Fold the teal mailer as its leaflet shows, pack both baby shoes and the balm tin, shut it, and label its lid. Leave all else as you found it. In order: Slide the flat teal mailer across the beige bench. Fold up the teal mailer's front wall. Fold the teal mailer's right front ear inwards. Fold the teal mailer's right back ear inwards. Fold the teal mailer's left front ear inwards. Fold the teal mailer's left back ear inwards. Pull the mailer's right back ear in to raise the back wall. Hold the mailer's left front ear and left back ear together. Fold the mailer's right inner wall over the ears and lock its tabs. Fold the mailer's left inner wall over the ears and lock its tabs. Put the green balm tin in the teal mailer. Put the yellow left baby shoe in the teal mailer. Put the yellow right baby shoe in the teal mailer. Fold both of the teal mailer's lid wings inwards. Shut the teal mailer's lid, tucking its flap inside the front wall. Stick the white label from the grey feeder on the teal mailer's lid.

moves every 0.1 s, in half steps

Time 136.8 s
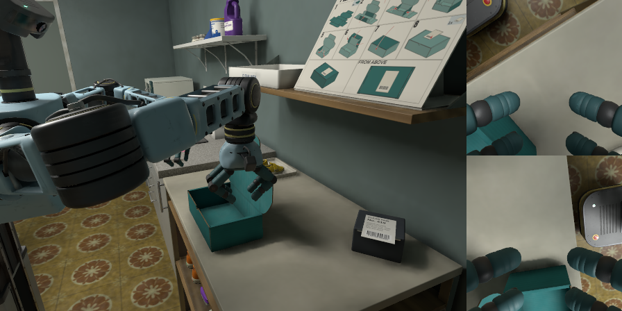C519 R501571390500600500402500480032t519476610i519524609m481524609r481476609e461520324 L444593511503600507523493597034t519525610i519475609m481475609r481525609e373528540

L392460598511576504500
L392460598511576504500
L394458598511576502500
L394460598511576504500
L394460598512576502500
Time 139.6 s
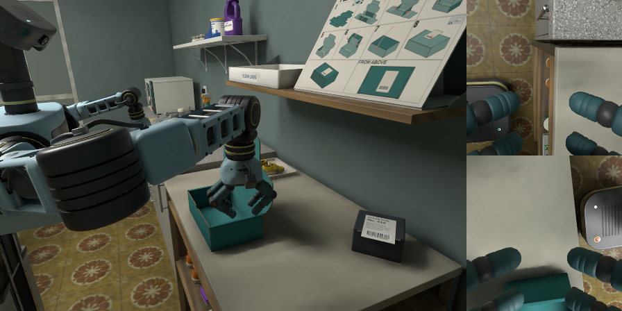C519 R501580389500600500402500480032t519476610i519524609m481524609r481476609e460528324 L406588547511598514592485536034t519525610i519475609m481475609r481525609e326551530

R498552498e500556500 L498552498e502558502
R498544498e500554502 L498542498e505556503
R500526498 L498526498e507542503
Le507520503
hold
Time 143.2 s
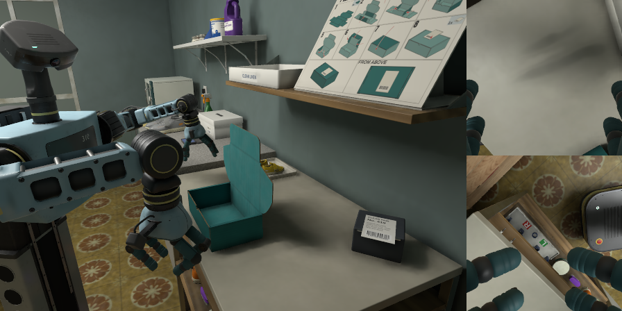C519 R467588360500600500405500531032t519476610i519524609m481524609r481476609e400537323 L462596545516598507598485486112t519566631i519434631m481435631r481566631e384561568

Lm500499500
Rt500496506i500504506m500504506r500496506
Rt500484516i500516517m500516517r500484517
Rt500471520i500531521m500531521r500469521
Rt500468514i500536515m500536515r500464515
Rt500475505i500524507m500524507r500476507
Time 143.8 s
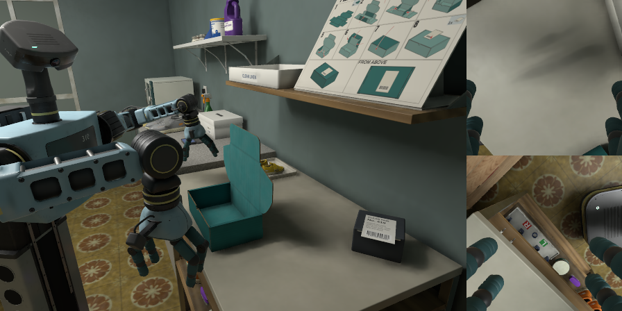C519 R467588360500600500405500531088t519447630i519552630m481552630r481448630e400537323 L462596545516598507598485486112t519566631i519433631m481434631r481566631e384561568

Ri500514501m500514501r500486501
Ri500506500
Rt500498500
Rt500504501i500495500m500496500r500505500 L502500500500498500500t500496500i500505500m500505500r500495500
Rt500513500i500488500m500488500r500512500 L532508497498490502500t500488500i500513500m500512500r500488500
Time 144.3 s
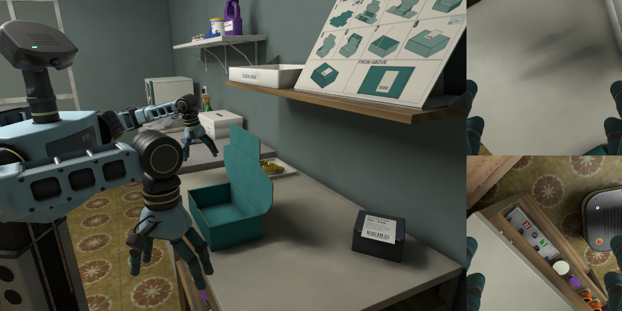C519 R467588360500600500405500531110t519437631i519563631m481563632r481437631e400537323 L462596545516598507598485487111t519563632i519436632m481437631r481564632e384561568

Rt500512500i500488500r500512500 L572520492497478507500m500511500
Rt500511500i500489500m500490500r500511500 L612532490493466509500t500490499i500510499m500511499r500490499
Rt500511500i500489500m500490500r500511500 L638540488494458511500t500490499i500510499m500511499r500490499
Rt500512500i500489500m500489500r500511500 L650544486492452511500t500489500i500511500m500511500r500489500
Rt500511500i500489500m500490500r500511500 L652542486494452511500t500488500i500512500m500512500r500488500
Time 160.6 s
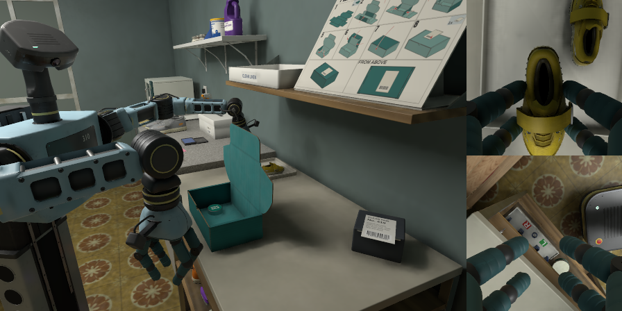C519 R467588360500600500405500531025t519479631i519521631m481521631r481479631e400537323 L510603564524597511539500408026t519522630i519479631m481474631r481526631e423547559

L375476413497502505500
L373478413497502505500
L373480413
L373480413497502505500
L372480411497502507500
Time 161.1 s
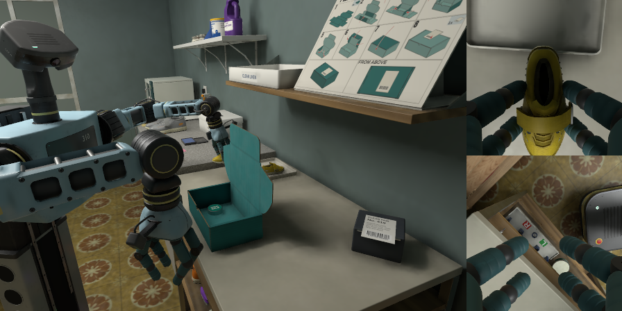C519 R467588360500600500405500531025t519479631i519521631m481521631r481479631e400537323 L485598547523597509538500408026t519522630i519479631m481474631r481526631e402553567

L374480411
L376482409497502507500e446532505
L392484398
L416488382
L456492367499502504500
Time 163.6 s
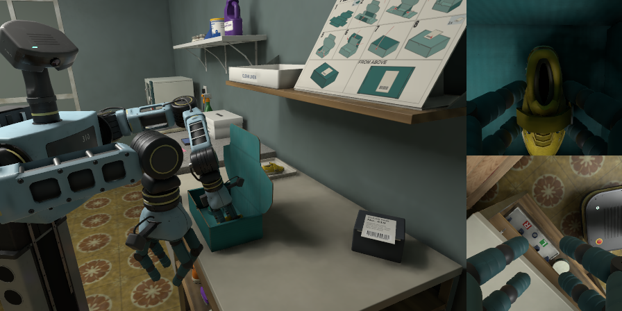C519 R467588360500600500405500531025t519479631i519521631m481521631r481479631e400537323 L490620448524597510536500407026t519522630i519479631m481474631r481526631e455544513

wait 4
L499498504
L499500504
hold
hold
hold
Lt500495499i500510497m500509498r500491498
Lt500498499i500503499m500503499r500497499
L498498502t500501500i500499500m500499500r500501500
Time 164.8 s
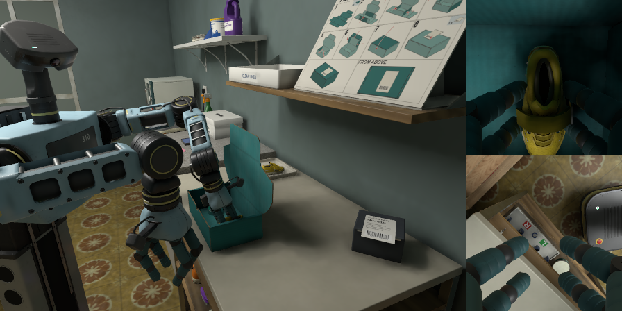C519 R467588360500600500405500531025t519479631i519521631m481521631r481479631e400537323 L490620448524597509536500407028t519522631i519478631m481473631r481527631e455544513

Lt500503500i500497500m500497500r500503500
Lt500505500i500495500m500495500r500505500
Lt500512500i500486500m500489500r500511500
Li500489500m500491500r500507500
Lm500497500r500503500
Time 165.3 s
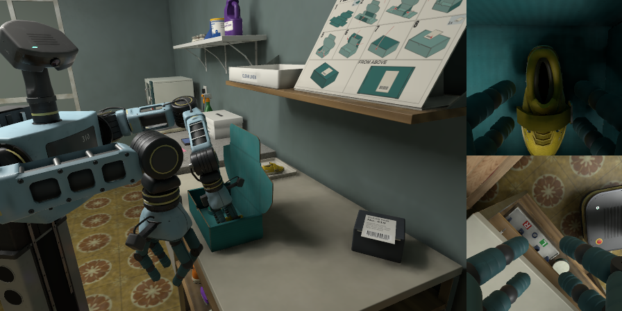C519 R467588360500600500405500531025t519479631i519521631m481521631r481479631e400537323 L490620448524597509536500407051t519534631i519467631m481464631r481535631e455544513

hold
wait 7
L498494502
L496462501
L494424501
L490386502499500504500
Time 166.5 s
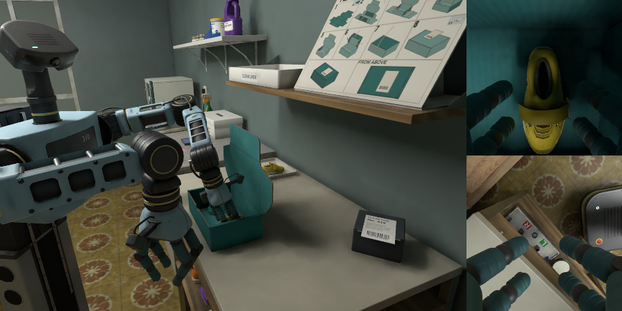C519 R467588360500600500405500531025t519479631i519521631m481521631r481479631e400537323 L490616448524597509536500407054t519535631i519465631m481465631r481535631e454542514

L485372510497500509500e483444521
L473394545496500511500
L459428586
L446464620
L441482637
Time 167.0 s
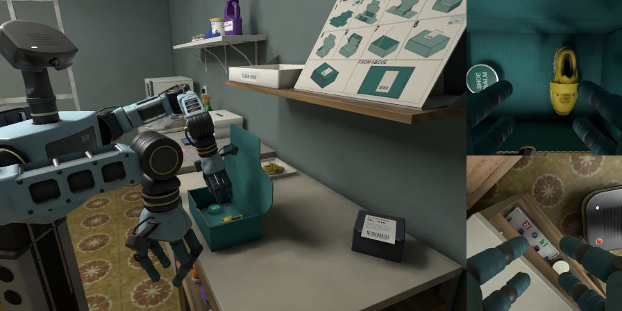C519 R467588360500600500405500531025t519479631i519521631m481521631r481479631e400537323 L485597458520598507536499407054t519535631i519465631m481465631r481535631e448534527

L438490642
L438492642
L438494642
L440494641t499505500i500495500m500495500r500505500
L442498643
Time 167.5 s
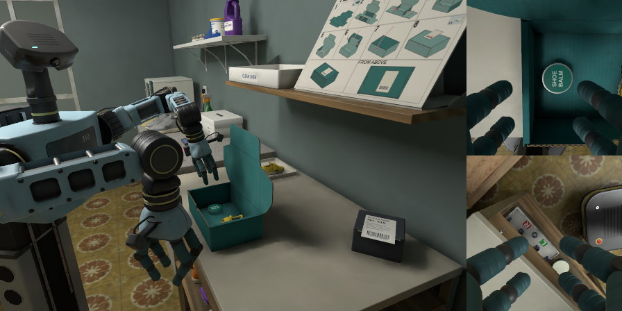C519 R467588360500600500405500531025t519479631i519521631m481521631r481479631e400537323 L473595487520598506536499407056t519536631i519464631m481464631r481536631e430539553

L444498643m500496500
L446500644
L450500644
L467502645
L489504644504500499500e387560518
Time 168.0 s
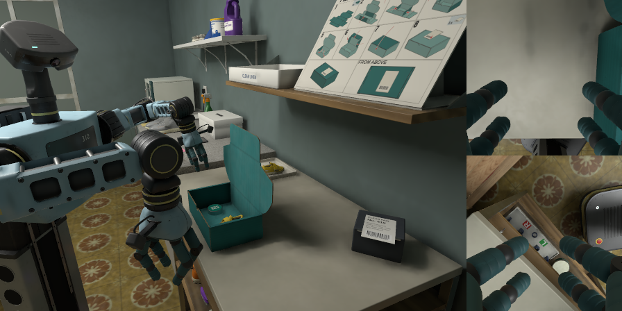C519 R467588360500600500405500531025t519479631i519521631m481521631r481479631e400537323 L463594516520598506536498407063t518540631i519461631m481460631r481540631e400553568

L531510629505502495500e436540506
L572514610506504489500
L609516586508506487500
L627516569508506485500
L635516557507506483500
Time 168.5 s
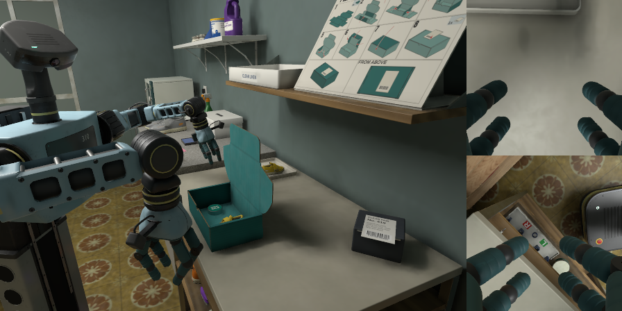C519 R467588360500600500405500531025t519479631i519521631m481521631r481479631e400537323 L477597538525596508534499406063t518540631i519461631m481460631r481540631e396556568

L636516555507506483500
L636516553507506483500
L638516553507506483500
L638514553507506481500
L638516553507506481500e591470459
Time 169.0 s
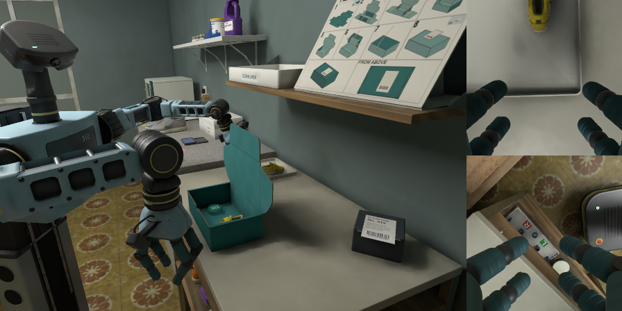C519 R467588360500600500405500531025t519479631i519521631m481521631r481479631e400537323 L506600549535593510530499404063t518540631i519461631m481460631r481540631e413549564

L636518553507506483500
L630518552506504485500
L613518545
L591518536
L556514521
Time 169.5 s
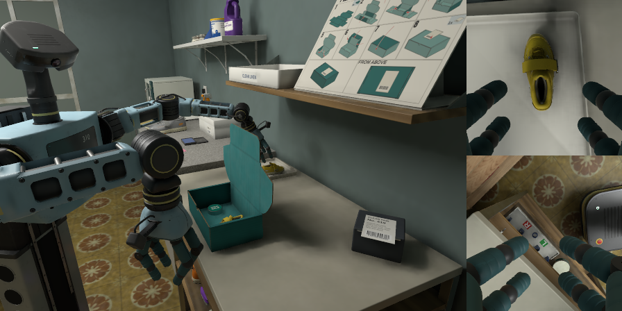C519 R467588360500600500405500531025t519479631i519521631m481521631r481479631e400538323 L531604558542590511527499404063t518540631i519461631m481460631r481540631e431546553

L528506512
hold
hold
hold
L498500498
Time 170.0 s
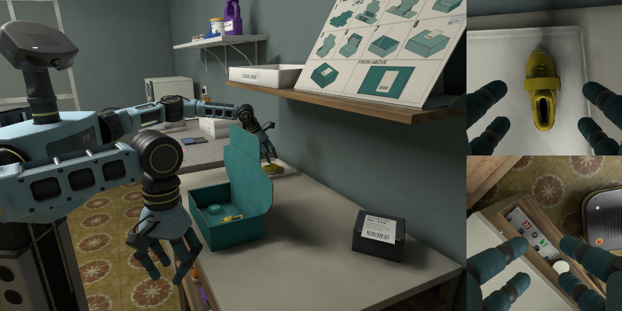C519 R467588360500600500405500531025t519479631i519521631m481521631r481479631e400538323 L535605560543589512527499404063t518540631i519461631m481460631r481540631e435547550

hold
L500504498
L507524503501492504500
L517546507499486506500
L519562507499486506500
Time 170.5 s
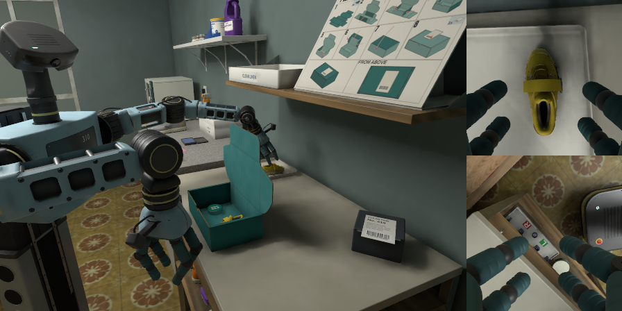C519 R467588360500600500405500531025t519479631i519521631m481521631r481479631e400538323 L536609561542590513530500405063t518540631i519461631m481460631r481540631e438548547

L515566504
L507558503
L500546502500498500500
L498528500
hold
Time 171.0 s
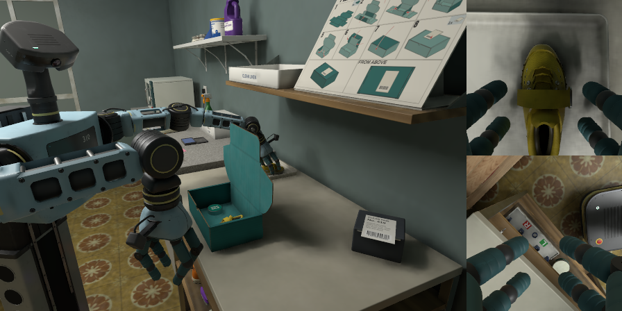C519 R467588360500600500405500531025t519479631i519521631m481521631r481479631e400538323 L539620561539591514534500406063t518540631i519461631m481460631r481540631e443554542

hold
L498498498t500494500i500505500m500505500r500495500
hold
Lt500494500i500505500m500505500r500495500
Lt500495500i500505500m500505500r500495500
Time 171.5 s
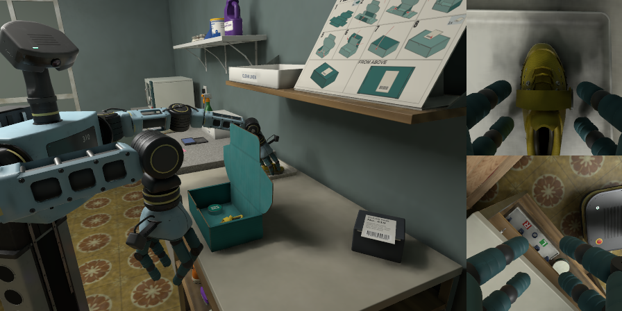C519 R467588360500600500405500531025t519479631i519521631m481521631r481479631e400538323 L539621561539591514534500406053t518534631i519465631m481464631r481536631e443555541

Lt500495500i500505500m500505500r500495500
Lt500495500i500505500m500505500r500495500
Lt500496500i500505500m500505500r500495500
Lt500496500i500505500m500505500r500495500
Lt500501500i500501500m500505500r500495500
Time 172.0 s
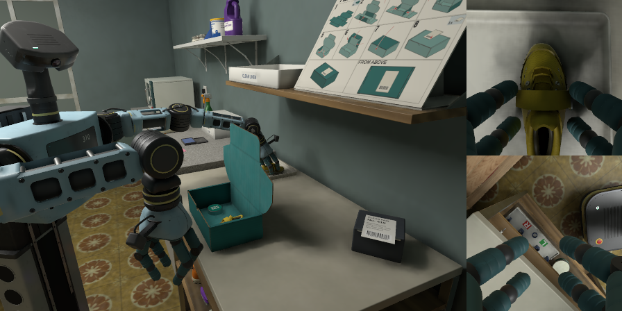C519 R467588360500600500405500531025t519479631i519521631m481521631r481479631e400538323 L539621561539591514534500406042t518529631i519470631m481471631r481529631e443555541

Li500499500m500505500r500495500
Lm500505500r500495500
Lm500505500r500495500
Lm500505500r500495500
Lt500499500i500502499m500502499r500498499
Lt500496500i500508499m500507498r500493498
Lt500492498i500513497m500512496r500488496
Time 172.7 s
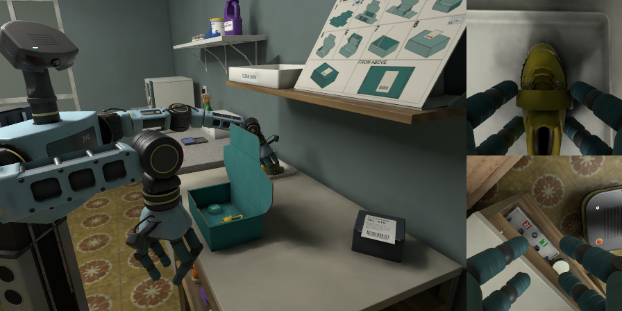C519 R467588360500600500405500531025t519479631i519521631m481521631r481479631e400538323 L539621561539591514534500406041t518529631i519471631m481477631r481523631e443555541

Lt500492498i500514497m500514496r500486496
Lt500494499i500510498m500511497r500489497
Lt500496500i500508499m500509498r500491498
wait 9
L495498497
hold
hold
hold
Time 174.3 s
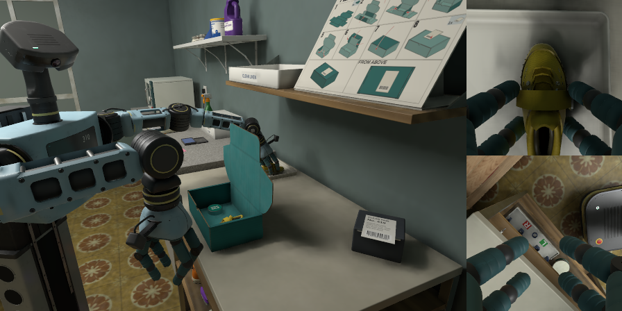C519 R467588360500600500405500531025t519479631i519521631m481521631r481479631e400538323 L539621561540591514534500406040t518528631i519472631m481478631r481523631e443555542

L491472497
L485444492
L465412485
L442400477498500502500
L409416464497500507500t500495499i500509498m500510497r500489497
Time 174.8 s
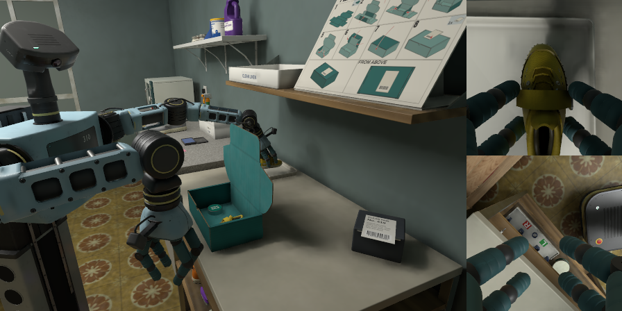C519 R467588360500600500405500531025t519479631i519521631m481521631r481479631e400538323 L535610559540591514534500406040t518528631i519472631m481478631r481523631e437548548

L383440454495498509500t500494498i500511497m500511496r500488496
L365464445496498511500t500493498i500512497m500513496r500486496
L357476442496498513500
L357480440496498513500
L357482440494498513500
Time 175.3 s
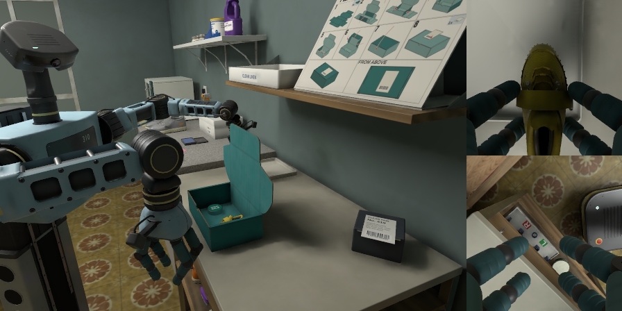C519 R467588360500600500405500531025t519479631i519521631m481521631r481479631e400538323 L509601549534593513535500406039t518528630i519472631m481478631r481523631e416548563

L357480442494500513500
L355482442494500515500
L355480442494498515500
L357482440494498515500
L360482435496498515500e438532508
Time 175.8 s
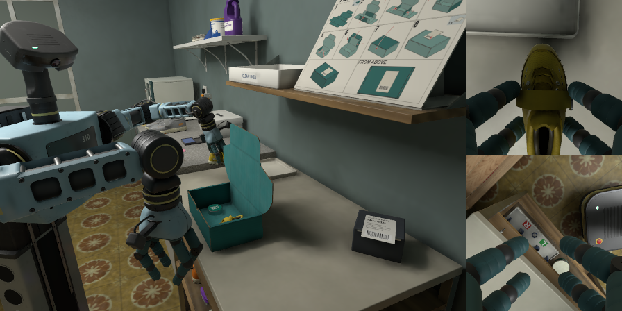C519 R467588360500600500405500531025t519479631i519521631m481521631r481479631e400538323 L480597537526596510536499407039t518528630i519472631m481478631r481522631e399555568

L371484426496498515500e462526502
L405488402496500513500
L448494379
L492498362497500507500
L523502354
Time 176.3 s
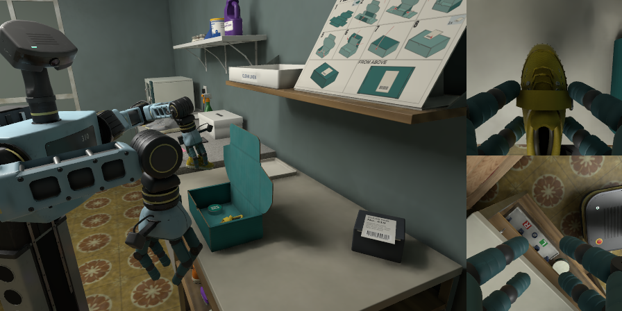C519 R467588360500600500405500531025t519479631i519521631m481521631r481479631e400537323 L463595517521598508536500407039t518528630i519472631m481478631r481522631e401553568

L541504352498500500500
L547506351499500496500e647416420
L549506352502500488500e638424403
L551506354507500481500e629430386
L554510356508500474500
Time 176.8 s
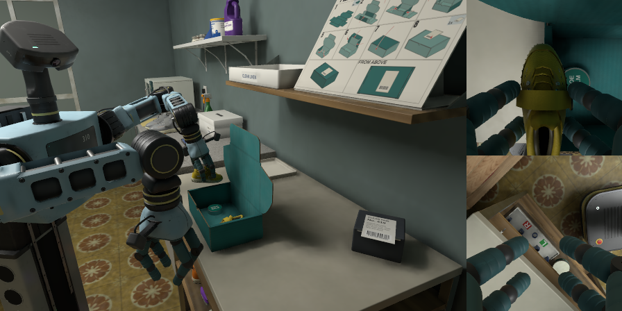C519 R467588360500600500405500531025t519479631i519521631m481521631r481479631e400537323 L473596487524596511537501407039t518528630i519472631m481478631r481522631e430537552

L554522360508502472500
L548554381506502475500
L538586409505502481500
L524606446
L512604474
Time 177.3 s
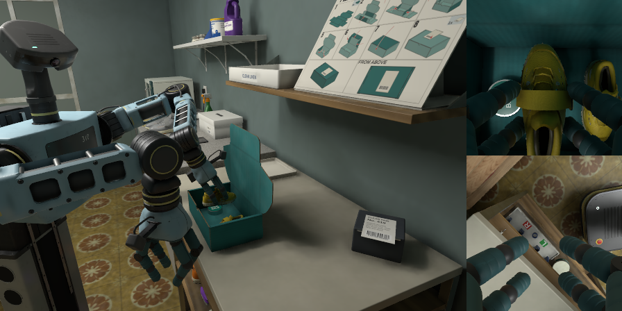C519 R467588360500600500405500531025t519479631i519521631m481521631r481479631e400537323 L483607465538591517537501407039t518528630i519472631m481478631r481522631e448535528

L503590493
L498568500e512528486
L496542503
L498520500
Lt500495499i500510498m500510497r500489497
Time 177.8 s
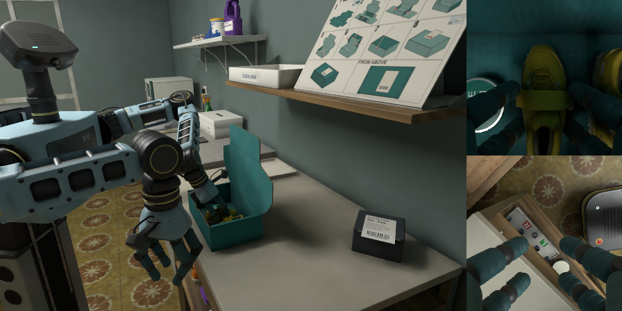C519 R467588360500600500405500531025t519479631i519521631m481521631r481479631e400537323 L484621464539591516537501407039t518528630i519472631m481478631r481522631e451541525

Lt500497499i500508498m500508497r500491497
hold
Lt500496500m500508498
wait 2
L499500504
hold
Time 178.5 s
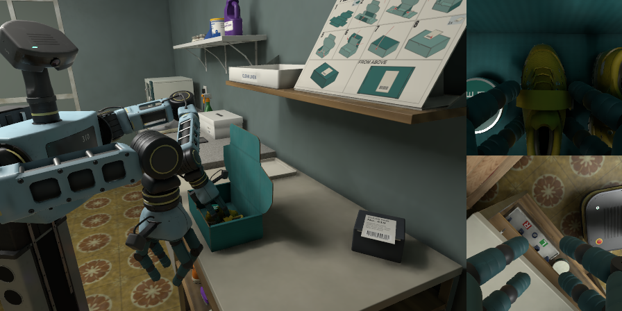C519 R467588360500600500405500531025t519479631i519521631m481521631r481479631e400537323 L484621464539591516536500407040t518528631i519472631m481478631r481523631e451541525

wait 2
Lt500497499i500506499m500506498r500493498
Lt500499500i500502500m500502500r500498500
Lt500501500i500499500m500499500r500501500
Lt500503500i500497500m500497500r500503500
Lt500505500i500495500m500495500r500505500
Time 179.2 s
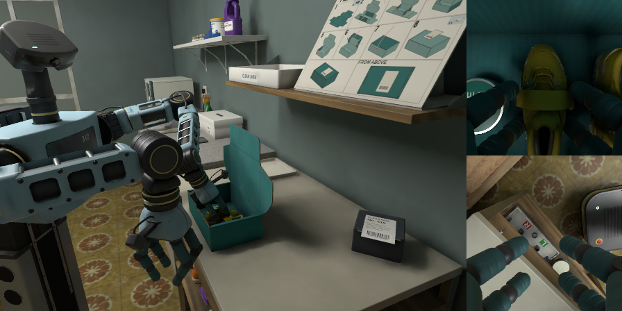C519 R467588360500600500405500531025t519479631i519521631m481521631r481479631e400537323 L484621464539591516536500407043t518530631i519470631m481476631r481525631e451541525

Lt500509500i500491500m500487500r500512500
Lt500505500i500495500m500489500r500510500
hold
hold
hold
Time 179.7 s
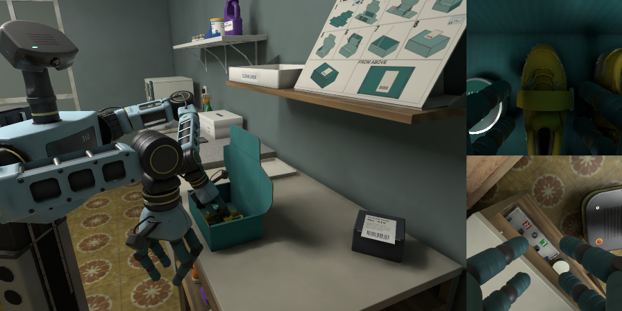C519 R467588360500600500405500531025t519479631i519521631m481521631r481479631e400537323 L484621464539591516536500407056t518536631i519464631m481465631r481535631e451541525

hold
hold
L498492500
L498464500
L496428501498500502500
L494396501494500513500
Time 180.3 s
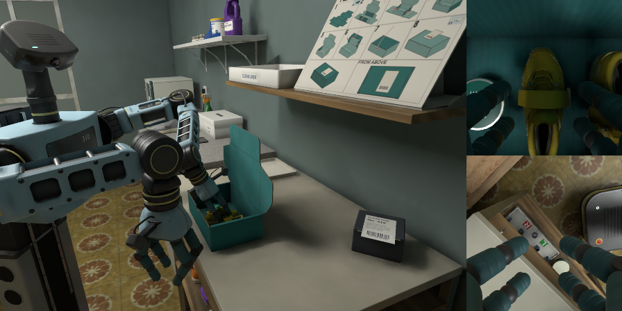C519 R467588360500600500405500531025t519479631i519521631m481521631r481479631e400537323 L484616464539591515536500407056t518536631i519464631m481464631r481536631e450539526

L491382506490500526500
L482394527487500532500
L471416557487500532500
L458446592490500524500
L448468618e420512606
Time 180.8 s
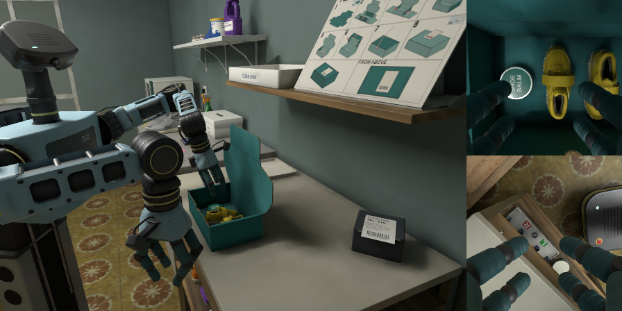C519 R467588360500600500405500531025t519479631i519521631m481521631r481479631e400537323 L480597471522597508536500407056t518536631i519464631m481464631r481536631e442535539

L442482631e404520609
L440486633500496502500t500494500i500506500m500506500r500494500e395536604
L448486620498476502500t500488500i500512500m500512500r500488500e402540585
L458484606494452503500t500488500i500512500m500512500r500488500
L466484593490430504500t500498500i500502500m500502500r500498500
